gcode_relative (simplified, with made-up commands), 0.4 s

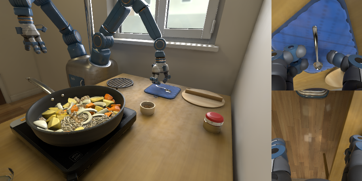R 441 75 245, 0 0 -100, 0 100 0, 115, tips 0 -72 116, 15 70 117, -15 70 117. L 33 636 52, 9 15 -98, -87 50 0, 34, tips 0 29 108, 15 -27 109, -15 -27 109. Camera 794 919 353, -78 -47 -42, -53 85 2

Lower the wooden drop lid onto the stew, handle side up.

T2 G91 G1 X-1.5 Y16.9 Z35.8 A0.0 B0.0 C0.0 S85.3
T2 M100 (thumb) 0.0 21.8 7.6
T2 M100 (index) 0.0 -19.7 7.6
T2 M100 (middle) 0.0 -20.4 7.6
